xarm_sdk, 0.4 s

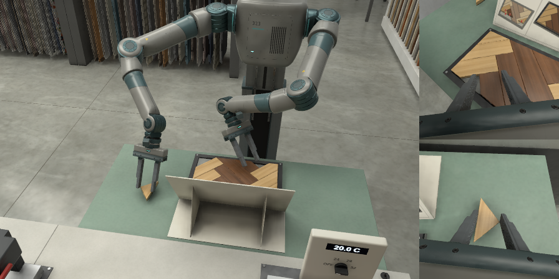R 721 -425 880, 50 -7 -87, -15 -99 0, 53. L 512 -24 899, 50 49 -72, 70 -71 0, 58. Base. Camera 1748 7 1953, -78 -13 -61, -17 99 0
right.set_servo_cartesian([720.9, -424.7, 879.6, -179.9, -30.0, -8.8])
right.set_gripper_position(352)
left.set_servo_cartesian([512.4, -23.9, 898.9, 179.8, -44.0, 44.7])
left.set_gripper_position(388)
base.move(0.0, 0.0, 0.0)

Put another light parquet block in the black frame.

right.set_servo_cartesian([685.8, -395.4, 914.3, -179.9, -30.2, -14.5])
right.set_gripper_position(313)
left.set_servo_cartesian([583.7, 46.9, 926.8, 179.9, -41.2, 34.0])
base.move(-0.1, -0.2, 0.0)
